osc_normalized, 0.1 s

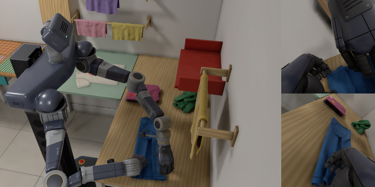R 435 -208 848, 0 4 -100, 7 100 4, 37, tips 15 21 124, 21 73 126, 4 73 125, -13 73 121, -27 76 110. L 559 -177 854, -1 5 -100, -26 96 5, 37, tips 15 -21 124, 21 -73 125, 4 -73 125, -12 -73 122, -28 -75 109. Base. Camera 591 -945 1982, -13 75 -64, 99 17 0

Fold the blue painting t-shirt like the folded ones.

[0.000, -0.001, -0.032, 0.001, 0.002, 0.011, 0.24, 0.000, 0.000, 0.000, 0.000, 0.000, 0.000, 0.000, 0.000, 0.000, 0.000, 0.000, 0.000, 0.000, 0.000, 0.000, 0.000, -0.035, -0.037, 0.004, -0.004, -0.017, 0.22, 0.000, 0.000, 0.000, 0.000, 0.000, 0.000, 0.000, 0.000, 0.000, 0.000, 0.000, 0.000, 0.000, 0.000, 0.000, 0.000, 0.000, 0.000]
